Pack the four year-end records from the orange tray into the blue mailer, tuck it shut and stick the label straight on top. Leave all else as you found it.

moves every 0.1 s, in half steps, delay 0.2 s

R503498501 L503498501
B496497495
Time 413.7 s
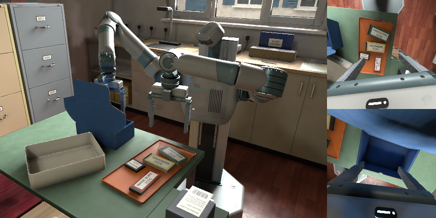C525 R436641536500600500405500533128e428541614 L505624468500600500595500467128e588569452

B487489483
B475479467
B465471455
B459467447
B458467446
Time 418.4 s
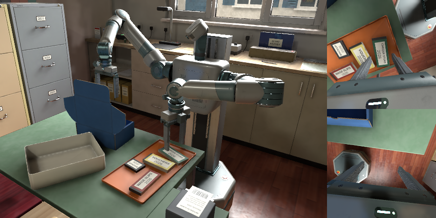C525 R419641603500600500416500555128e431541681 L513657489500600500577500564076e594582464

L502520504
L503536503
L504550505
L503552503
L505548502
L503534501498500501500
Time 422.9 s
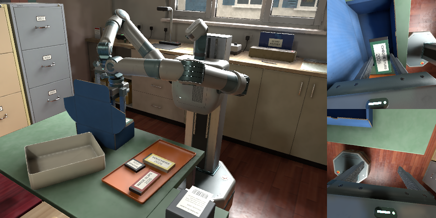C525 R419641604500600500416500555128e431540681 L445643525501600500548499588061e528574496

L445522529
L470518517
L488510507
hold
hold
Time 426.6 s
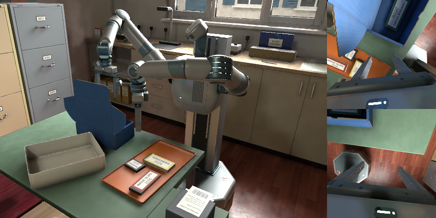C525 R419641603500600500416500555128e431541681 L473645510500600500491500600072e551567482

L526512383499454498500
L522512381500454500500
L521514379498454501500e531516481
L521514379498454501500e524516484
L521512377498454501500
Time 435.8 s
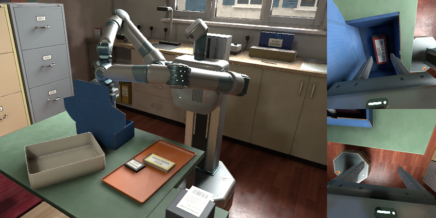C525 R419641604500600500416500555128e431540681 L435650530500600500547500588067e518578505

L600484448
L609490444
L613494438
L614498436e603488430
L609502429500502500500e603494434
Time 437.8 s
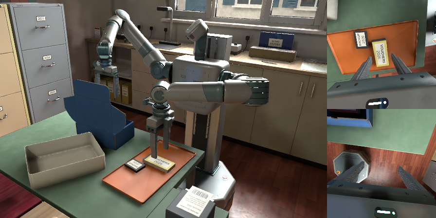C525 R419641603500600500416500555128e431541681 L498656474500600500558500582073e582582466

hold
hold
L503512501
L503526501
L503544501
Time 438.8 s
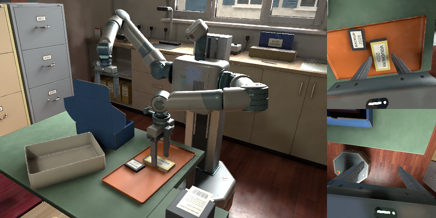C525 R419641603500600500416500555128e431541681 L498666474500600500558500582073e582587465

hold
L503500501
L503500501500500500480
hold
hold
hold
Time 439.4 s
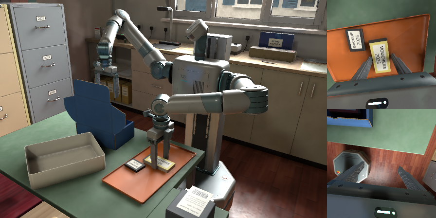C525 R419641603500600500416500555128e431541681 L498669474500600500558500582061e582589464

hold
L502498499500500500492
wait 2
L501476502
L501456502
L494438511e495464509
L488436522500498500500e483462511
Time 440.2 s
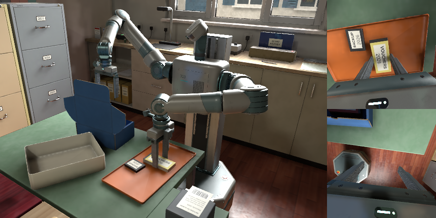C525 R419641603500600500416500555128e431541681 L498667474500600500558500582060e582589464

L471442544500496500500e467460516
L458450565500494500500
L444454584500492500500
L436456596500490500500
L429454601500490500500
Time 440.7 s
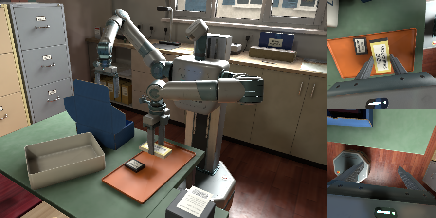C525 R419641603500600500416500555128e431541681 L493655482500600499556500583060e577581467

L428454603501490502500
L423458601501492502500
L417464597501492502500e402472556
L407472590
L401480584501496502500
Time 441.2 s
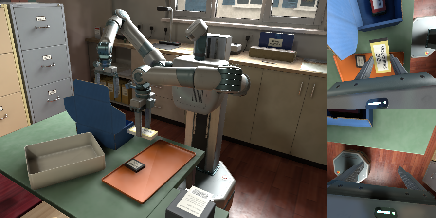C525 R419641603500600500416500555128e431541681 L477646503500600499550500587060e559574475

L394488578
L389494572501498502500
L385498567
L386500564
L392504559
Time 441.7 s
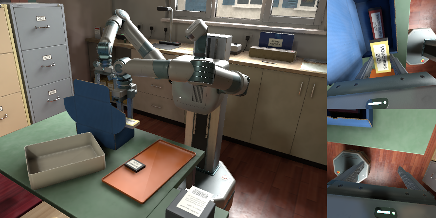C525 R419641603500600500416500555128e431540681 L454643520501600500548499588060e537572489

L405508552
L426516541
L447520528
L470518517
hold
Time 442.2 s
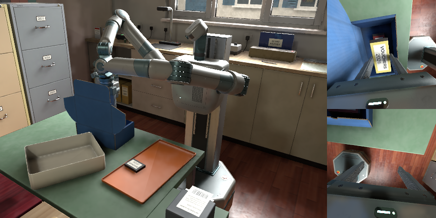C525 R419641604500600500416500555128e431540681 L434645532501600500547499588060e517577508

hold
hold
hold
L502514499
L502530499
L503554501
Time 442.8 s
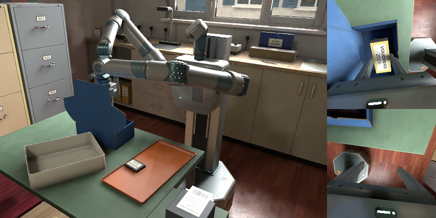C525 R419641604500600500416500555128e431540681 L431647533500600500547500588060e513580511

L503564501
L504564500
L504550500
L503530501
L503514501500500500513
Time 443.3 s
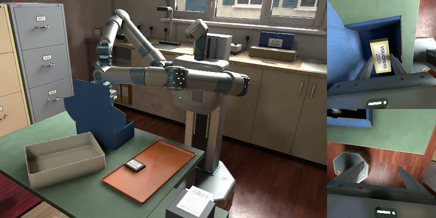C525 R419641603500600500416500555128e431540681 L431658533500600500547500588060e513585510

hold
hold
hold
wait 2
L504476500
L509452496
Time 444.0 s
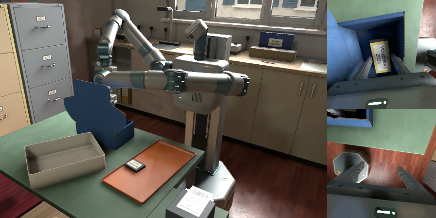C525 R419641604500600500416500555128e431540681 L431662533500600500547500588073e512588509

L521426489
L536414483e528444484
L552424474
L566442466
L586466456
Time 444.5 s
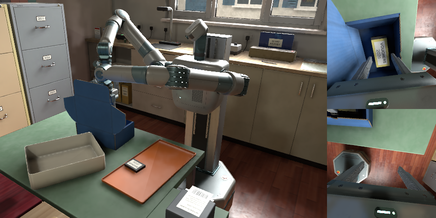C525 R419641604500600500416500555128e431540681 L434651531500600500547500588073e517579506

L602482447
L615490442
L621494437
L620496433
L615500427499502498500
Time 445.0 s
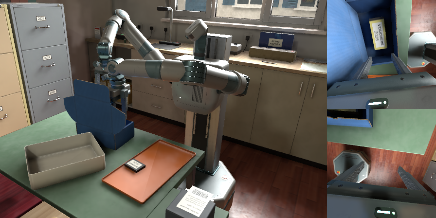C525 R419641603500600500416500555128e431541681 L453645521500600500548500588073e536573489

L597506415499506498500e595504442
L576510402499510498497e582512451
L547516388501514497500e559524460
L521522379500516500500
L501526372500518500500
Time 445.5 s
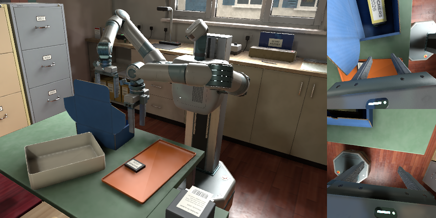C525 R419641604500600500416500555128e431541681 L474646503500600500551500586070e556574477

L491528372500520500497
L488526386497518499500
L489524405498516501500
L490528435498512501500
L494530459
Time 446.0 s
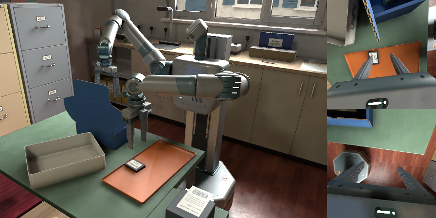C525 R419641603500600500416500555128e431540681 L473651479500600501561499579067e558581473

L499524481
hold
L502502499
hold
hold
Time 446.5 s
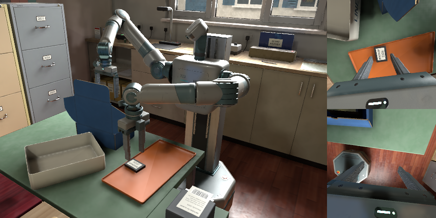C525 R419641603500600500416500555128e431540681 L472656470500600500565500576067e557586472

L503512501
L503526501
L503544501
L503552501
L503550501
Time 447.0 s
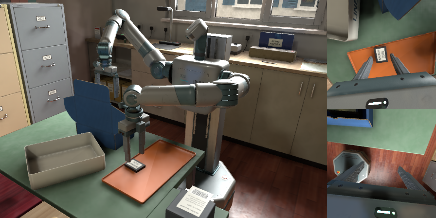C525 R419641604500600500416500555128e431540681 L472659470500600500565500576067e557587472

L503542501
hold
L502510499
hold
hold
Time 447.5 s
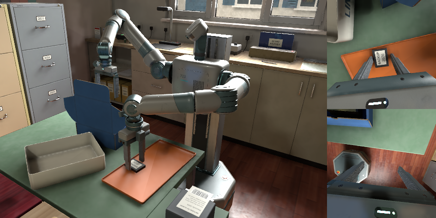C525 R419641603500600500416500555128e431540681 L472668470500600500565500576067e557592471

L503498501500500500480
hold
hold
hold
L503498501500500500493
hold
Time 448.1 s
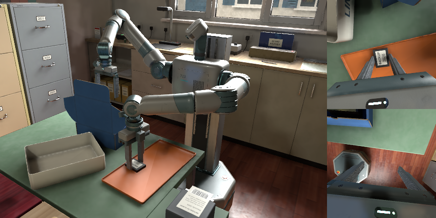C525 R419641603500600500416500555128e431540681 L472668470500600500565500576053e557592471

L503498501500500500504
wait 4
L500478500
L501456502
L503438512
L508434525498496501500e503458507
L512440551500492500500e506456508
L515446574500488500500
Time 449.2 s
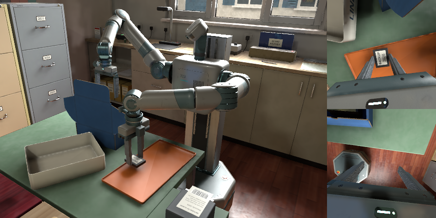C525 R419641603500600500416500555128e431540681 L472662471500600500565500576053e557590472

L518450596500484500500
L518450612500482500500
L515450619502480499500
L505452621502482499500
L484458615502484499500
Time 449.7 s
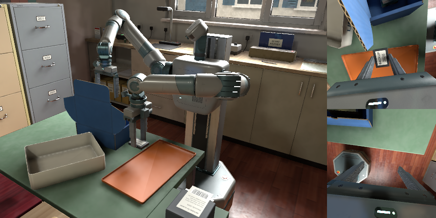C525 R419641603500600500416500555128e431541681 L475651488500600499557501582053e559580474

L462468608502488499500
L436478596502490499500e420478552
L416488584
L399494574
L390498569
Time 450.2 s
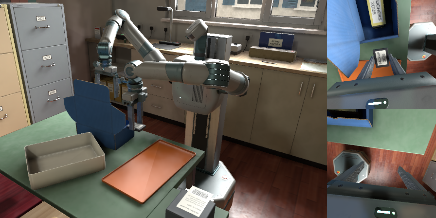C525 R419641604500600500416500555128e431541681 L468644511501600500548500588053e549572481

L386500564499500503500
L387500562
L396502558
L407506551
L428514540
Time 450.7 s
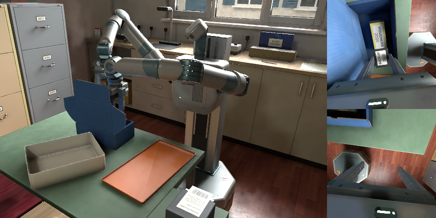C525 R419641604500600500416500555128e431540681 L444644526502600500547499588053e527574498

L449522528
L472518516
L488510507
hold
hold
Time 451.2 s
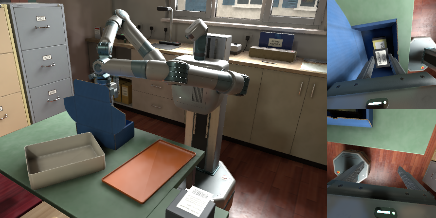C525 R419641604500600500416500555128e431540681 L431647533501600500547500588053e514579511

hold
L503520501
L503542501
L503558501
L502556499
L502538499
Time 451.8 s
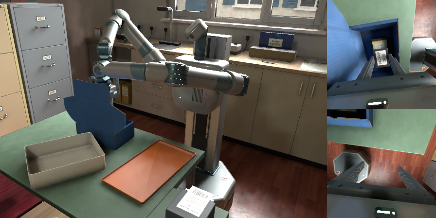C525 R419641604500600500416500555128e431540681 L431652533501600500547500588053e513581511

L503518501501500502513
hold
hold
hold
hold
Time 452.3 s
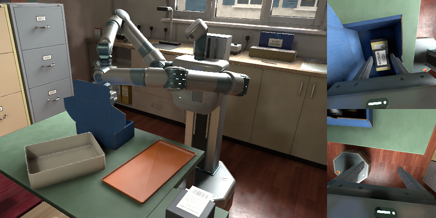C525 R419641604500600500416500555128e431540681 L431658533500600500547500588066e513585510

hold
R494490485500488500493 L504476498
R484482467500476500484 L507454497
R475474450500464500500 L520428490
R471470440500458500491 L534416484500500500494
R470468437500456500500 L555406471
R469468435498456501491 L569404463500500500490
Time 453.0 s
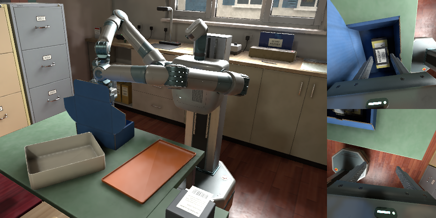C525 R417639599500600500411500545112e428541678 L431653532500600500547500588066e514582509

R467468436498454501500 L581404456e567438453
R467468436498454501490 L585406454499500498490e573438457
R467468436498454501500 L587406453
R467466436500454500491 L584408452499500498493
R467466436500454500500 L577414451
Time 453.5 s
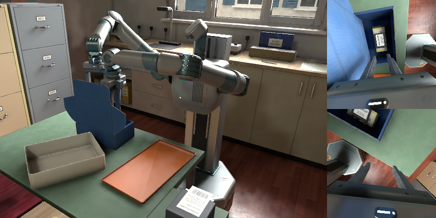C525 R409633585500600500401500513084e422543667 L445633524500600500547501588040e527569500

R467466436498454501491 L566424451501500497497
R467468436498456501500 L544440445500500496500
R467468436498454501491 L520454438497500493500
R467468436498454501500 L496468426495500489500
R466468434498454501491 L479480418495500487500
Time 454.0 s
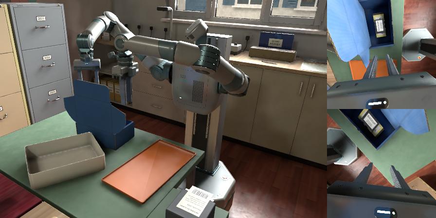C525 R402626572501600500402501479066e417543654 L460616514500600499547500588030e541559493

R467468436498454501500 L474492426
R467468436498454501491 L478502442495500493500
R469466435500454500500 L487506464
R469466435499454503492e483520427
R471468434499454503500e485522426
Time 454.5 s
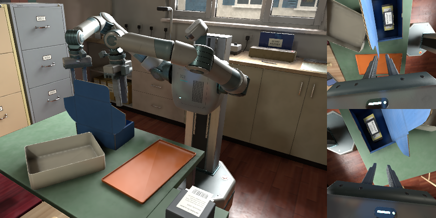C525 R394620558501600500415501448039e415543640 L456612498508600497547499588030e535561497

R473470433498456501500e487524425
R482474430498456501500e487528421
R491480430500458500500e490530422
R496492437500464500500
R494502448500476500500
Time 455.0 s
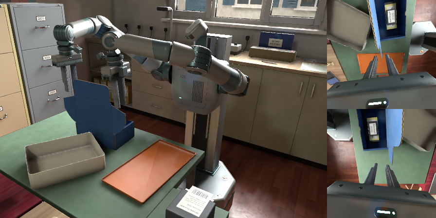C525 R387613542501600500439501420031e412548622 L455613496508600496547500588030e533562498

R495504467498488501500
hold
hold
hold
hold
